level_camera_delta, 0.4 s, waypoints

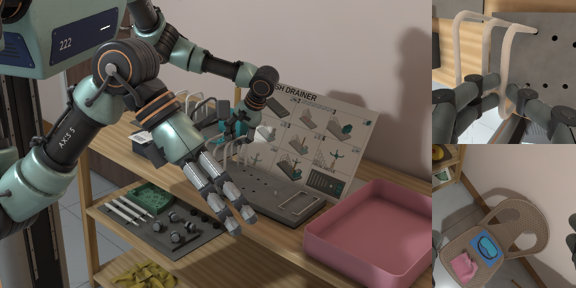R 23 375 574, 58 76 -30, 13 -45 -88, 126, tips 0 -75 146, 12 74 147, -12 74 147. L 69 665 1419, -31 90 31, 69 43 -58, 3, tips 0 10 146, 12 -11 147, -12 -11 146. Base. Camera 1606, 1 43 90, 100 -1 0

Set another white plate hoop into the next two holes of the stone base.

R500500500i500500500m500500500 L498511500500500499497t500491496i500507497m500507497 B500500500
